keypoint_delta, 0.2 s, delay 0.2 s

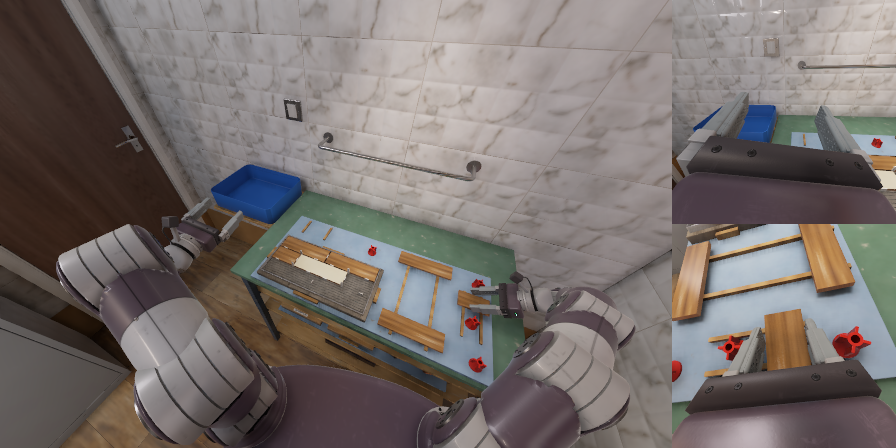R 470 712 363, -71 62 34, 43 0 90, 57. L -327 424 492, 34 -7 94, 92 21 -32, 94. Base. Camera 757, 0 70 72, 100 0 0

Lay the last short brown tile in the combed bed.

R479441503505499510496499492 L500500500501500499501500499 B500500500
